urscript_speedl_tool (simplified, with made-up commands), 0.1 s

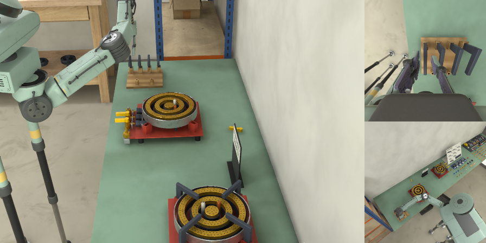R -263 872 1907, -1 100 5, 100 1 5, 28. Base. Camera 1005, -1 56 83, 100 1 0

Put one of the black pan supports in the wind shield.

speedl(in_tool([0.000, 0.000, 0.000, 0.00, 0.00, 0.00]), a=5)
rq_move(196)
set_base([0.000, 0.000, 0.00])
